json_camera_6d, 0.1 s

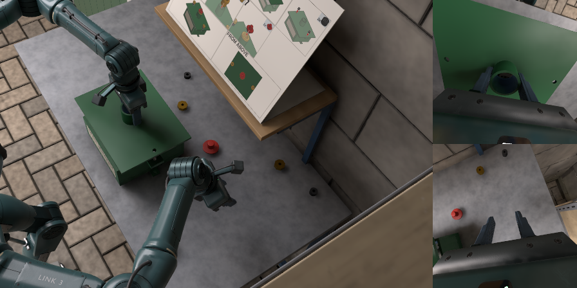R 23 119 1140, 40 30 87, 43 78 -46, 45. L -226 -83 1247, -6 53 85, -56 -72 41, 52. Base. Camera 1173, 6 -53 -84
{"right": {"position": [0.023, 0.119, 1.140], "rotation": [0.810, -0.558, -0.181, 0.431, 0.775, -0.462], "gripper": 0.045}, "left": {"position": [-0.226, -0.083, 1.247], "rotation": [-0.829, 0.448, -0.336, -0.557, -0.721, 0.412], "gripper": 0.052}, "base": [0.000, 0.000, 0.000]}

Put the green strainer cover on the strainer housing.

{"right": {"position": [0.023, 0.119, 1.140], "rotation": [0.810, -0.558, -0.181, 0.431, 0.775, -0.462], "gripper": 0.045}, "left": {"position": [-0.226, -0.082, 1.249], "rotation": [-0.829, 0.447, -0.335, -0.556, -0.722, 0.412], "gripper": 0.042}, "base": [0.000, 0.000, 0.000]}
